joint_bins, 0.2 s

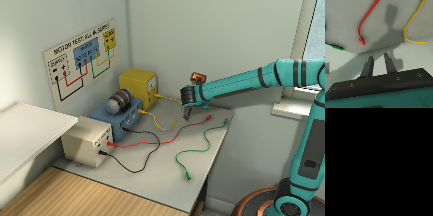R joints 7 -6 124 -56 70 111, 538 -232 78, -3 -78 -62, 100 -5 1, 30. Camera 270 1042 854, 29 -80 -52, -94 -34 0

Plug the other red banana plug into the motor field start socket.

127 129 129 136 145 142 69
